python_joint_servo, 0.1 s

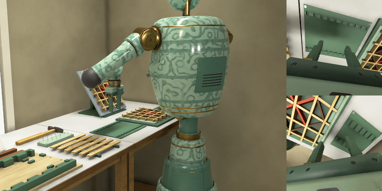R joints 41 22 -49 99 93 -135 29, 430 -128 113, 0 0 -100, 95 -30 0, 60. L joints 7 59 -31 135 89 -116 119, 272 286 113, 0 0 -100, 47 -88 0, 60. Torso joints 413. Base. Camera -1448 1177 569, 83 -52 -20, -53 -85 0
right.servo_j([0.715, 0.381, -0.862, 1.722, 1.620, -2.349, 0.507])
right.gripper.move(0.060)
left.servo_j([0.123, 1.030, -0.541, 2.349, 1.551, -2.029, 2.084])
left.gripper.move(0.060)
torso.move(0.413)
base.move(0.000, 0.000, 0.000)

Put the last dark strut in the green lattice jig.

finish()
